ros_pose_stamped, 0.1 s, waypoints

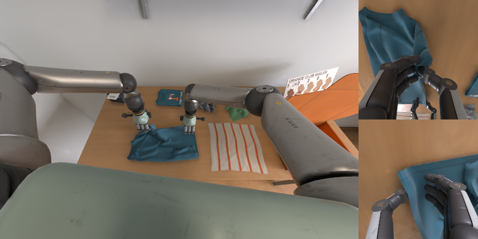R 509 -2 850, -11 -1 -99, -98 -13 11, 23, tips 0 -22 145, 23 21 147, 0 19 147, -23 20 147. L 447 250 944, 0 0 -100, 100 10 0, 0, tips 0 7 143, 23 -5 145, 0 -11 146, -23 -5 145. Base. Head 7 57. Camera 125 11 1564, 53 7 -84, 13 -99 0
right_pose: {position: {x: 0.5095, y: -0.0017, z: 0.8499}, orientation: {x: 0.752, y: -0.657, z: -0.038, w: 0.040}}
right_gripper: {position: 0.0233}
right_thumb: {thumb_x: 0.0000, thumb_y: -0.0216, thumb_z: 0.1451}
right_index: {index_x: 0.0230, index_y: 0.0209, index_z: 0.1466}
right_middle: {middle_x: 0.0000, middle_y: 0.0194, middle_z: 0.1469}
right_ring: {ring_x: -0.0230, ring_y: 0.0204, ring_z: 0.1467}
left_pose: {position: {x: 0.4471, y: 0.2504, z: 0.9439}, orientation: {x: 0.672, y: 0.740, z: -0.001, w: 0.001}}
left_gripper: {position: 0.0003}
left_thumb: {thumb_x: 0.0000, thumb_y: 0.0073, thumb_z: 0.1434}
left_index: {index_x: 0.0230, index_y: -0.0054, index_z: 0.1451}
left_middle: {middle_x: 0.0000, middle_y: -0.0107, middle_z: 0.1464}
left_ring: {ring_x: -0.0230, ring_y: -0.0052, ring_z: 0.1448}
base: {forward: 0.0000, left: 0.0000, turn_left: 0.000}
head: {pan: 0.129, tilt: 0.999}

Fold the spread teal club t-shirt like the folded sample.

right_pose: {position: {x: 0.5119, y: -0.0014, z: 0.8499}, orientation: {x: 0.753, y: -0.657, z: -0.033, w: 0.034}}
right_gripper: {position: 0.0153}
right_thumb: {thumb_x: 0.0000, thumb_y: -0.0166, thumb_z: 0.1451}
right_index: {index_x: 0.0230, index_y: 0.0159, index_z: 0.1467}
right_middle: {middle_x: 0.0000, middle_y: 0.0149, middle_z: 0.1469}
right_ring: {ring_x: -0.0230, ring_y: 0.0154, ring_z: 0.1467}
left_pose: {position: {x: 0.4474, y: 0.2503, z: 0.9434}, orientation: {x: 0.672, y: 0.740, z: -0.001, w: 0.001}}
left_gripper: {position: 0.0004}
left_thumb: {thumb_x: 0.0000, thumb_y: 0.0026, thumb_z: 0.1415}
left_index: {index_x: 0.0230, index_y: -0.0051, index_z: 0.1450}
left_middle: {middle_x: 0.0000, middle_y: -0.0058, middle_z: 0.1447}
left_ring: {ring_x: -0.0230, ring_y: -0.0055, ring_z: 0.1453}
head: {pan: 0.130, tilt: 0.998}
